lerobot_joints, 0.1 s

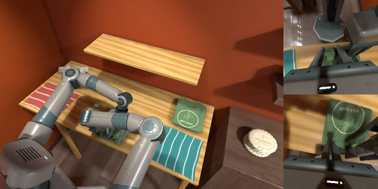R joints 108 -8 -96 113 -97 79 100, 431 190 30, 31 13 -94, 38 -93 0, 8. L joints 101 30 -96 109 126 -88 -81, 438 88 49, -45 -6 -89, -35 93 11, 52. Torso joints 510. Base. Camera 163 -362 983, 51 45 -74, 67 -74 2
{"right_j1.pos": 107.5, "right_j2.pos": -7.5, "right_j3.pos": -95.7, "right_j4.pos": 112.9, "right_j5.pos": -97.2, "right_j6.pos": 78.7, "right_j7.pos": 100.2, "right_grip.pos": 6, "left_j1.pos": 101.5, "left_j2.pos": 30.1, "left_j3.pos": -96.1, "left_j4.pos": 109.4, "left_j5.pos": 125.7, "left_j6.pos": -88.3, "left_j7.pos": -80.9, "left_grip.pos": 41, "t1.pos": 509.8, "forward.pos": 0.0, "left.pos": 0.0, "turn_left.pos": 0.0}

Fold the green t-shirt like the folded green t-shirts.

{"right_j1.pos": 107.5, "right_j2.pos": -7.6, "right_j3.pos": -95.7, "right_j4.pos": 112.9, "right_j5.pos": -97.3, "right_j6.pos": 78.7, "right_j7.pos": 100.2, "right_grip.pos": 6, "left_j1.pos": 101.4, "left_j2.pos": 30.0, "left_j3.pos": -96.2, "left_j4.pos": 109.5, "left_j5.pos": 125.8, "left_j6.pos": -88.3, "left_j7.pos": -80.8, "left_grip.pos": 41, "t1.pos": 509.8, "forward.pos": 0.0, "left.pos": 0.0, "turn_left.pos": 0.0}
